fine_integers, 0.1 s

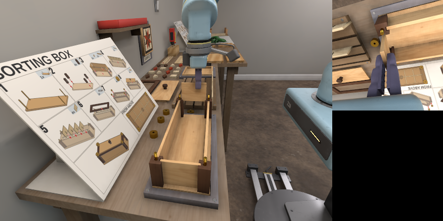R 477 52 113, 0 0 -100, 0 100 0, 5. Base. Camera 443 574 297, 23 -86 -46, -97 -22 -7
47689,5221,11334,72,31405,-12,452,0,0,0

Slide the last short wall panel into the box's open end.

47689,5221,10534,73,31408,-16,0,4,-2,0
